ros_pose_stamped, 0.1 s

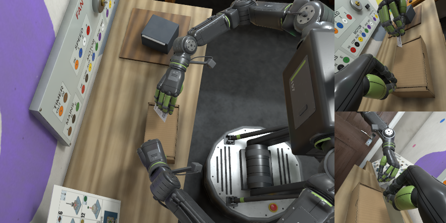R 462 -29 947, 18 59 -79, 24 75 61, 0, tips 12 44 123, 21 48 125, 4 52 125, -12 49 121, -28 49 109. L 503 113 914, 7 -19 -98, -36 91 -20, 0, tips 14 -41 124, 21 -51 126, 4 -49 125, -13 -51 122, -27 -53 109. Base. Camera 461 416 1973, 1 -39 -92, -100 -3 1
right_pose: {position: {x: 0.4618, y: -0.0289, z: 0.9467}, orientation: {x: 0.144, y: 0.935, z: 0.320, w: 0.044}}
right_gripper: {position: 0.0000}
right_thumb: {thumb_x: 0.0123, thumb_y: 0.0437, thumb_z: 0.1228}
right_index: {index_x: 0.0208, index_y: 0.0482, index_z: 0.1250}
right_middle: {middle_x: 0.0041, middle_y: 0.0520, middle_z: 0.1248}
right_ring: {ring_x: -0.0119, ring_y: 0.0487, ring_z: 0.1209}
right_little: {little_x: -0.0278, little_y: 0.0488, little_z: 0.1093}
left_pose: {position: {x: 0.5033, y: 0.1134, z: 0.9137}, orientation: {x: -0.187, y: 0.977, z: -0.101, w: 0.015}}
left_gripper: {position: 0.0000}
left_thumb: {thumb_x: 0.0144, thumb_y: -0.0411, thumb_z: 0.1236}
left_index: {index_x: 0.0210, index_y: -0.0510, index_z: 0.1256}
left_middle: {middle_x: 0.0036, middle_y: -0.0491, middle_z: 0.1247}
left_ring: {ring_x: -0.0128, ring_y: -0.0512, ring_z: 0.1218}
left_little: {little_x: -0.0273, little_y: -0.0526, little_z: 0.1088}
base: {forward: 0.0000, left: 0.0000, turn_left: 0.000}

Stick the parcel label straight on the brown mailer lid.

right_pose: {position: {x: 0.4556, y: -0.0055, z: 0.9323}, orientation: {x: 0.047, y: 0.916, z: 0.398, w: 0.018}}
right_thumb: {thumb_x: 0.0169, thumb_y: 0.0545, thumb_z: 0.1189}
right_index: {index_x: 0.0198, index_y: 0.0398, index_z: 0.1219}
right_middle: {middle_x: 0.0044, middle_y: 0.0490, middle_z: 0.1235}
right_ring: {ring_x: -0.0119, ring_y: 0.0485, ring_z: 0.1208}
left_pose: {position: {x: 0.5029, y: 0.1138, z: 0.9137}, orientation: {x: -0.187, y: 0.977, z: -0.101, w: 0.015}}
left_thumb: {thumb_x: 0.0147, thumb_y: -0.0434, thumb_z: 0.1228}
left_index: {index_x: 0.0210, index_y: -0.0488, index_z: 0.1247}
left_middle: {middle_x: 0.0042, middle_y: -0.0492, middle_z: 0.1244}
left_ring: {ring_x: -0.0128, ring_y: -0.0514, ring_z: 0.1218}
left_little: {little_x: -0.0273, little_y: -0.0525, little_z: 0.1087}
